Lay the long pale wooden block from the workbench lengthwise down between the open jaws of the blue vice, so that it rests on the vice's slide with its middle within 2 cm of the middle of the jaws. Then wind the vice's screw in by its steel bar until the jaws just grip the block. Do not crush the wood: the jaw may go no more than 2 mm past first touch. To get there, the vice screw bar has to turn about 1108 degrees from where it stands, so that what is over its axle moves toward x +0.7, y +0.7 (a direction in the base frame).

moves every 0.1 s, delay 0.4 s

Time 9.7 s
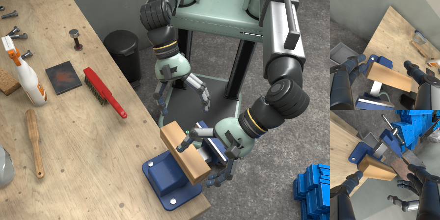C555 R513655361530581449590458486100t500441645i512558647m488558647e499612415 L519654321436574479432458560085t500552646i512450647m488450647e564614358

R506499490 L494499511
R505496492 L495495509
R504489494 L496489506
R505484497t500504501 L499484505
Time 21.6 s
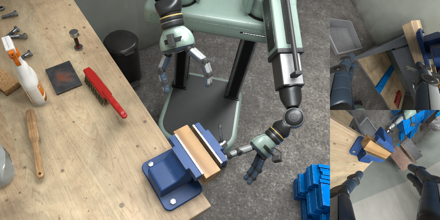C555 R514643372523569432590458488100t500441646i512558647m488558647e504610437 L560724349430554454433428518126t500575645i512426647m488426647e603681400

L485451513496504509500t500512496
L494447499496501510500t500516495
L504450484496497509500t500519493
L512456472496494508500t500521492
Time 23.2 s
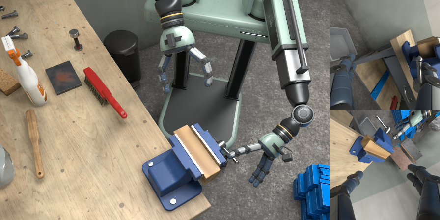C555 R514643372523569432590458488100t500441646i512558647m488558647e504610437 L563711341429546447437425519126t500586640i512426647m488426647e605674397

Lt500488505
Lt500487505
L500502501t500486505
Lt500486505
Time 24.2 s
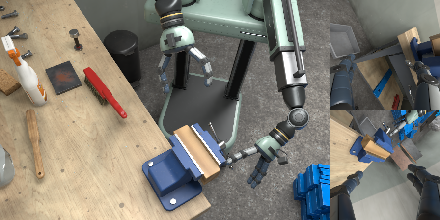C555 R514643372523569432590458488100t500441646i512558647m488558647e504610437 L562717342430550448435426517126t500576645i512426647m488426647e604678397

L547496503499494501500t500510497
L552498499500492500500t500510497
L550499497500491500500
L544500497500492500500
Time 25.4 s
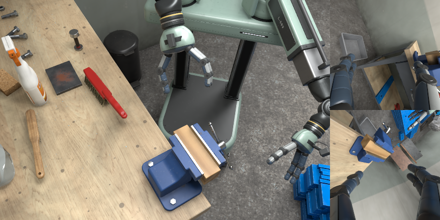C555 R514643372523569432590458488100t500441646i512558647m488558647e504610437 L593712342438547437434425509126t500575646i512426647m488426647e625675403

hold
hold
hold
hold
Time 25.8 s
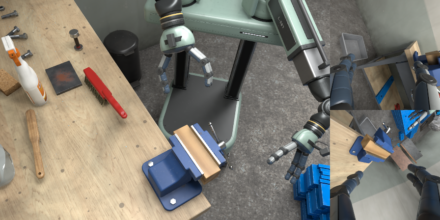C555 R514643372523569432590458488100t500441646i512558647m488558647e504610437 L593712342438547437434425509126t500575646i512426647m488426647e625675403

hold
hold
hold
hold
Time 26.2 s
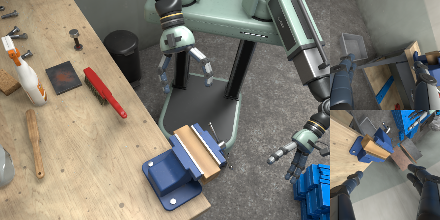C555 R514643372523569432590458488100t500441646i512558647m488558647e504610437 L593712342438547437434425509126t500575646i512426647m488426647e625675403

done
